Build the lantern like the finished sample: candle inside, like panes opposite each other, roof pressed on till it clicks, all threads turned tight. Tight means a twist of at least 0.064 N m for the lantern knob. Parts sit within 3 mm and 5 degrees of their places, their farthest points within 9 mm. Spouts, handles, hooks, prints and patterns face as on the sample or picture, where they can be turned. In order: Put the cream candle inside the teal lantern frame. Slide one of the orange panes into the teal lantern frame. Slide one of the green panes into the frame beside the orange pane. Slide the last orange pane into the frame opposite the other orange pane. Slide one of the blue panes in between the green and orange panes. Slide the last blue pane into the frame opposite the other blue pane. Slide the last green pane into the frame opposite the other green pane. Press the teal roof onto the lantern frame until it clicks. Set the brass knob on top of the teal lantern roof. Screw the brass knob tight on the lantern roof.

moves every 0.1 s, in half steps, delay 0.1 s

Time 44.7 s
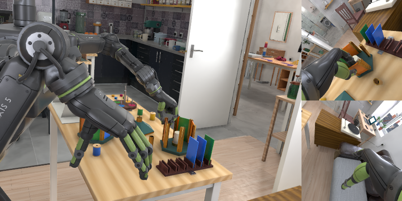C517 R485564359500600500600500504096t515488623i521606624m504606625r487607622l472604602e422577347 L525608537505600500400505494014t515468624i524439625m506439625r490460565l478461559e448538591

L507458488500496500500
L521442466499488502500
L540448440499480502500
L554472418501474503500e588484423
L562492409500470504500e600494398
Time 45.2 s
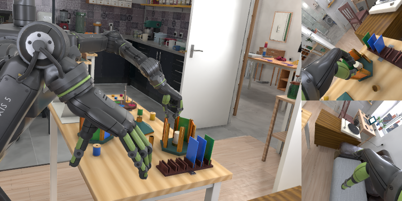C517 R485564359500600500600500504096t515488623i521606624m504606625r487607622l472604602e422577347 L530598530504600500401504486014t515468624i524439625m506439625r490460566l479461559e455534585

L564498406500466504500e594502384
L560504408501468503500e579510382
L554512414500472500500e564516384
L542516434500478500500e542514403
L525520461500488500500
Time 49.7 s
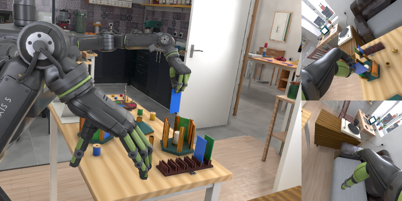C517 R485564359500600500600500504096t515488623i521606624m504606625r487607622l472604602e422577347 L532575549503600496439505579000t515460624i524446625m506446625r490458556l478459552e446536592

L494516506
hold
L497498501500502500500
hold
hold
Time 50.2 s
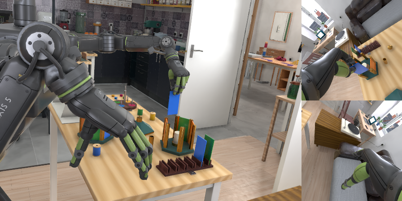C517 R485564359500600500600500504096t515488623i521606624m504606625r487607622l472604602e422577347 L531578550503600495445505583000t515460624i524446625m506446625r490458556l478459552e446537592

hold
Re500502500 L500502500502498501500e500492500
L499506502502494501500
L499506502501494503500
L497510501
L497510501
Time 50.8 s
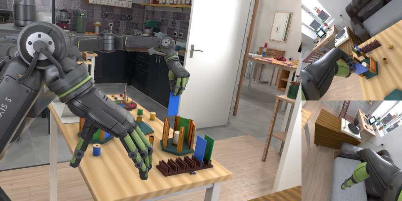C517 R485564359500600500600500504096t515488623i521606624m504606625r487607622l472604602e422578347 L531579550501600496442504581000t515460624i524446625m506446625r490458556l478459552e446537592

L497510501
L499508502
L497508501
L498506499
hold
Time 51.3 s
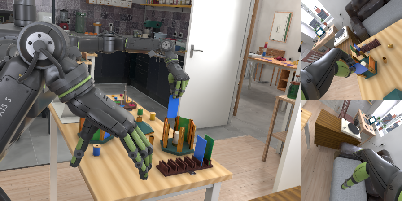C517 R485564359500600500600500504096t515488623i521606624m504606625r487607622l472604602e422578347 L531582550501600496442504581000t515460624i524446625m506446625r490458556l478459552e446538592

L497500501
hold
hold
L499514502
L499532502
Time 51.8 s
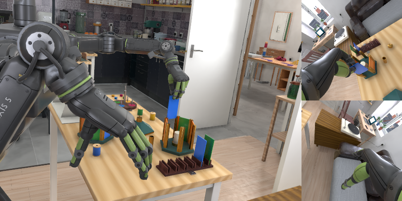C517 R485564359500600500600500504096t515488623i521606624m504606625r487607622l472604602e422578347 L531583550501600496442504581000t515460624i524446625m506446625r490458556l478459552e446538592

L498556499
L498572499
L497580501
L497574501e503526495
L497556501e505514496
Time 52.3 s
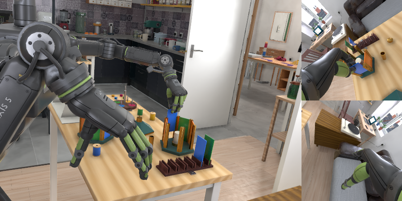C517 R485564359500600500600500504096t515488623i521606624m504606625r487607622l472604602e422578347 L531601550501600496442504581000t515460624i524446625m506446625r490458556l478459552e446544591

L499538502t501488496i498507498m500506498r500499500
L499520502t500496499i499502499m500502499
L498508499t500501500i500499500m500499500r500501500
Lt500503500i500496500m500497500r500501500
Lt500505500i500495500m500495500
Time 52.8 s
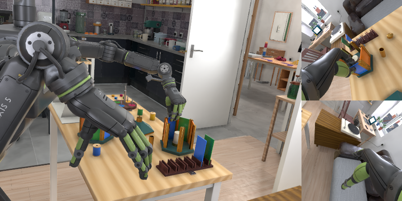C517 R485564359500600500600500504096t515488623i521606624m504606625r487607622l472604602e422578347 L531609550501600496442504581001t515462624i524445626m506445625r490458556l478459552e447547591

Lt500506500i500493500m500493500r500500503l500501502
Li500495500m500496500r500501504l500502506
Lr500501507
L497494501l500501503
L498480499r500500504l501500502
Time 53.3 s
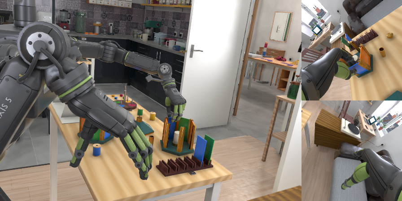C517 R485564359500600500600500504096t515488623i521606624m504606625r487607622l472604602e422578347 L531609550501600496442504581014t515468624i524438626m506439625r490460562l478461557e447547590

L500466496500496500500r500500502l501500502
L509452482500486500500r500500502
L519448467500474500500
L525460452502458501500r500500501l500500501
L529480443502446501500
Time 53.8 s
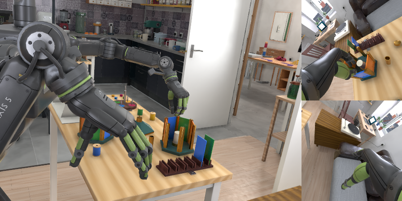C517 R485564359500600500600500504096t515488623i521606624m504606625r487607622l472604602e422578347 L534599545501600496431504572014t515468624i524438626m506439625r490460565l479461559e447543591

L533492436502440501500
L536496435501440503500
L537498434501440503500
L537498434500438500500
L536498440501436498500e561490437
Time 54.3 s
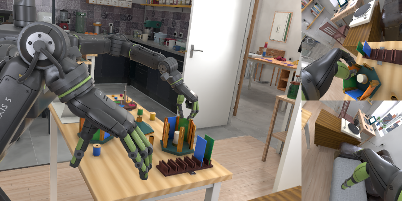C517 R485564359500600500600500504096t515488623i521606624m504606625r487607622l472604602e422578347 L544598528501600499404501527014t515468624i524438626m506439625r490460566l479461560e458538583

L532498445502438501500e563492426
L533500443502444501500e562496416
L537506438500448500500e561506406
L536508440500448500500e555510398
L530512448499448502500e545512398
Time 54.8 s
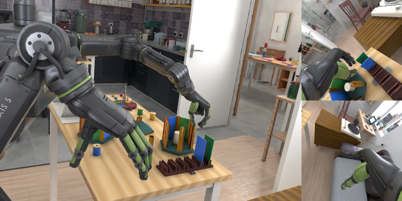C517 R485564359500600500600500504096t515488623i521606624m504606625r487607622l472604602e422577347 L554599511501600500403501474014t515468624i524438626m506439625r490460566l479461560e474536562

L518518464500464500500
L508518479500484500500
L503514495
hold
L499498502
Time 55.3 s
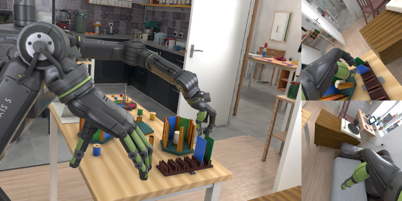C517 R485564359500600500600500504096t515488623i521606624m504606625r487607622l472604602e422578347 L558603504500600500412500453014t515468624i524438626m506439625r490460566l479461560e481540546

hold
L497498501
L496510502500498500500
L496522502
L497530501
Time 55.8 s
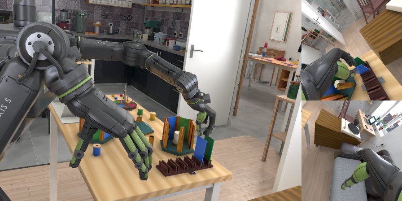C517 R485564359500600500600500504096t515488623i521606624m504606625r487607622l472604602e422578347 L558605504500600500412500453014t515468624i524438626m506439625r490460566l479461560e481540546

L497528501
L497516501
hold
hold
L498498503
L498498503
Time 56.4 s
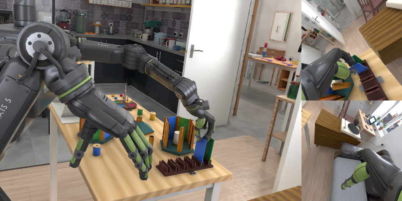C517 R485564359500600500600500504096t515488623i521606624m504606625r487607622l472604602e422578347 L558610503500600500412500453014t515468624i524438626m506439625r490460566l479461560e481544545

L498498503
L498498503
L498498503
L498498503
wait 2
Lt500495500i500506500m500505500
L497500501
L496502500t500495500i500506500m500505500
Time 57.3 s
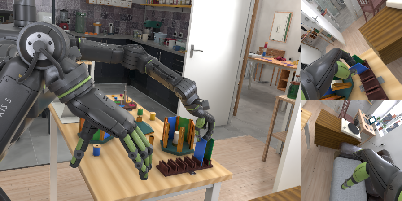C517 R485564359500600500600500504096t515488623i521606624m504606625r487607622l472604602e422578347 L558610504500600500412500453010t515466624i524441626m506441625r490460566l479461560e481544545

L494502501t500495500i500506500m500505500
L494498501t500496500i500506500m500505500
Lm500505500
L497496501t501494497i499503498m500502498
L497492501t501486495i498505497m499504497r500500497l500500497
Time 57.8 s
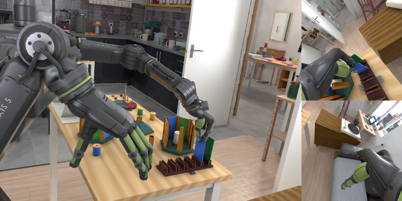C517 R485564359500600500600500504096t515488623i521606624m504606625r487607622l472604602e422578347 L557610504500600500412500453001t515463625i524447626m507447626r490460566l479461560e481544545

L497476501t502481492i498507496m499506496l501500497
L498456503r500500497
L496428507t502483494i498509497r500500497l501499497e500456512
L493406512500504500500t502484494m500508496
L490412520501524498500r500500497
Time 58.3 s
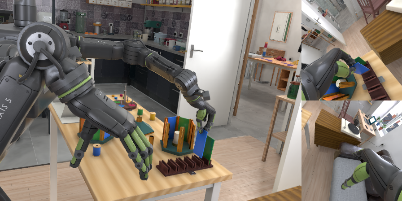C517 R485564359500600500600500504096t515488623i521606624m504606625r487607622l472604602e422578347 L557599504500600500412500453000t515460624i524447626m506446625r490460562l479460556e481539547

L488432523499546497500i498509496r500500497l500500498
L486446529499560497500
L484450533498566499500
L484454533498566499500r500499498l500499498e463488562
L484458530499566497500e463492555
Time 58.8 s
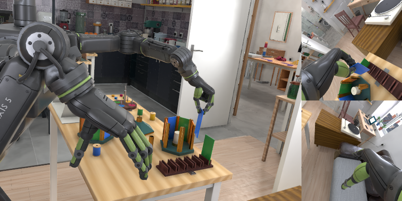C517 R485564359500600500600500504096t515488623i521606624m504606625r487607622l472604602e422578347 L554582511501600499400501499000t515461624i524447625m507446625r490460559l479460553e473531563

L481462533499566497500e470500545
L481466538499566497500r499499499l500499499
L482478540498566496500
L482492540498566496500
L483498539499564497500r500498499
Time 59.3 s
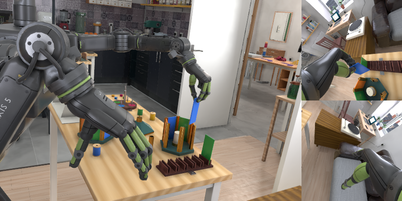C517 R485564359500600500600500504096t515488623i521606624m504606625r487607622l472604602e422578347 L550575520503600497417504556000t515461624i524447625m507446625r490458557l478458551e465532575

L484500533498560499500
L489512521498542499500
L494520510501522498500
L495516504
L496506502500502500500
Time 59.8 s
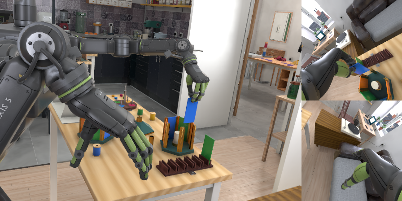C517 R485564359500600500600500504096t515488623i521606624m504606625r487607622l472604602e422578347 L547578526503600496444505583000t515461624i524447625m507446625r490457556l478458551e465538576

hold
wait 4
L497496498
hold
hold
hold
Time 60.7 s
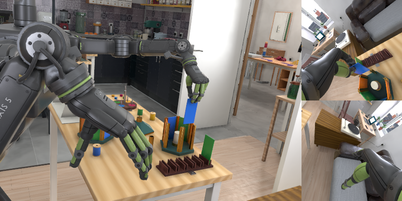C517 R485564359500600500600500504096t515488623i521606624m504606625r487607622l472604602e422578347 L547578526503600496444505583000t515461624i524447625m507446625r490457556l478458551e465539576

L499500502499496497500
L498504503500492496500t503484494i498508497
L495508504499492494500
L496508502499494497500
L497510501e499496502
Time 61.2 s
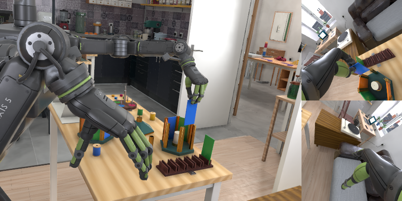C517 R485564359500600500600500504096t515488623i521606624m504606625r487607622l472604602e422578347 L547579526506600496441507580000t516461624i524447626m507446625r490457556l478458551e463539578

L497510501500500500500
L499508502
L497508501
L497506501
hold
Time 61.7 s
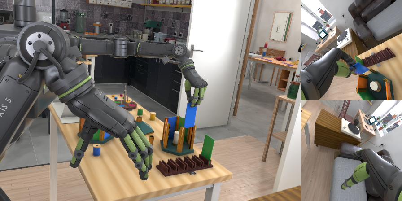C517 R485564359500600500600500504096t515488623i521606624m504606625r487607622l472604602e422578347 L547582526506600496440507580000t516461624i524447626m507446625r490457556l478458551e463540578

hold
hold
L499514502
L499532502
L496556502
L496572502
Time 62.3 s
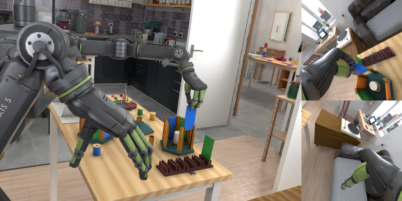C517 R485564359500600500600500504096t515488623i521606624m504606625r487607622l472604602e422578347 L547586526506600496440507580000t516461624i524447626m507446625r490457556l478458551e463542578

L498580503
L499576502
L497560501m498509495
L497538501t502488496i498506498m499507497e502512494
L499518502t501496499i499502499m500502499
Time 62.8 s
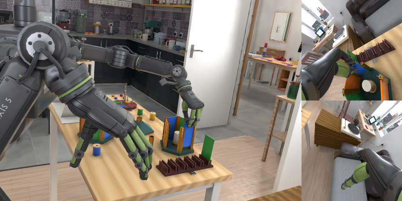C517 R485564359500600500600500504096t515488623i521606624m504606625r487607622l472604602e422578347 L547606526505600496440507580000t516461624i524447626m507446625r490457556l478458551e463551577

L497508501t500501500i500499500m501499500
Lt500503500i500497500m500497500
Lt500505500i500495500m500495500
Lt500507500i500492500m500493500r500502504l500502504
Lt500504500i500494500m499495500r500501503l500501503
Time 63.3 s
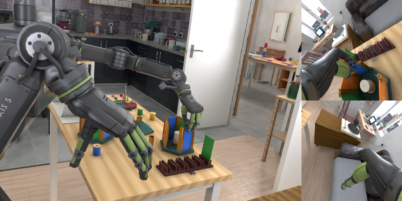C517 R485564359500600500600500504096t515488623i521606624m504606625r487607622l472604602e422578347 L547609526506600496440507580005t515464624i524444626m507443625r490457556l478458551e463552576

Li500497500r500502507l501502506
L498496503r500501504l501500503
L498482503r500500504l500500503
L499466502500498500500r500500502l500500502
L503448495500490500500r500500502
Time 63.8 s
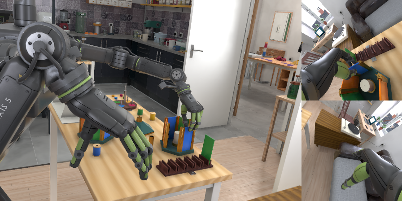C517 R485564359500600500600500504096t515488623i521606624m504606625r487607622l472604602e422578347 L547607526506600496440507580014t515468624i524438626m506438625r490459563l478460557e463551576

L508442491500478500500r500500502
L515460484501462503500r500500502l501500501
L521486478501448503500r500501501
L526498474501442503500r500501501
L528500475501440503500l500501501e525472471
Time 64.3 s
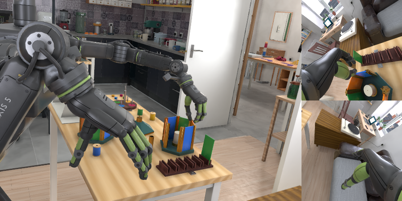C517 R485564359500600500600500504096t515488623i521606624m504606625r487607622l472604602e422578347 L551597522505600498421506561014t515468624i524439626m506438625r490459566l479460559e464544576

L530498471501440503500e534476457
L530500471501442503500e536486450
L528502475498440503500e538492444
L522506481498440503500
L522502481499440502500
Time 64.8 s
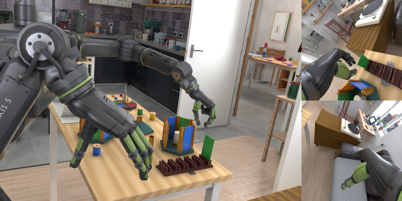C517 R485564359500600500600500504096t515488623i521606624m504606625r487607622l472604602e422578347 L559599515503600500401502511014t515468624i524439626m506438625r490460566l479461560e473539565

L522506481499440502500
L519506481499442502500
L515508484499448502500
L512514489499466502500
L509516494500486500500
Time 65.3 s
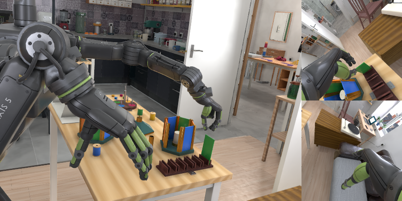C517 R485564359500600500600500504096t515488623i521606624m504606625r487607622l472604602e422578347 L565600510501600500409501459014t515468624i524439626m506438625r490460566l479461560e481541547

L504510498500496500500
hold
hold
hold
L497512501
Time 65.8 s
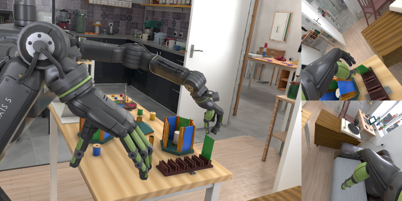C517 R485564359500600500600500504096t515488623i521606624m504606625r487607622l472604602e422578347 L566603508500600500412500453014t515468624i524439626m506438625r490460566l479461560e482542543

L498524499
L497530501
L499526502e502508489
L498516503
hold
